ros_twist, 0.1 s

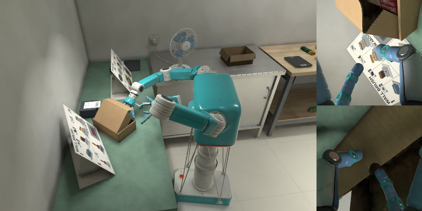R 606 -32 66, 42 68 -60, 32 51 80, 30, tips 0 -22 123, 96 0 109, 0 22 123, -96 0 108. L 437 96 214, 90 -13 -41, -43 -21 -88, 30, tips 0 21 123, 96 0 109, 0 -22 123, -96 0 109. Base. Camera 220 1138 1045, 9 -79 -60, -99 -10 -2

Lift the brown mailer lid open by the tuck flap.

right_twist: {linear: {x: 0.010, y: 0.012, z: -0.057}, angular: {x: 0.00, y: 0.00, z: 0.00}}
right_gripper: {position: 0.030}
right_thumb: {thumb_x: 0.000, thumb_y: 0.000, thumb_z: 0.000}
right_index: {index_x: 0.000, index_y: 0.000, index_z: 0.000}
right_middle: {middle_x: 0.000, middle_y: 0.000, middle_z: 0.000}
right_ring: {ring_x: 0.000, ring_y: 0.000, ring_z: 0.000}
left_twist: {linear: {x: 0.000, y: 0.000, z: 0.000}, angular: {x: 0.00, y: 0.00, z: 0.00}}
left_gripper: {position: 0.029}
left_thumb: {thumb_x: 0.000, thumb_y: 0.000, thumb_z: 0.000}
left_index: {index_x: 0.000, index_y: 0.000, index_z: 0.000}
left_middle: {middle_x: 0.000, middle_y: 0.000, middle_z: 0.000}
left_ring: {ring_x: 0.000, ring_y: 0.000, ring_z: 0.000}
cmd_vel: {linear: {x: 0.000, y: 0.000}, angular: {z: 0.00}}
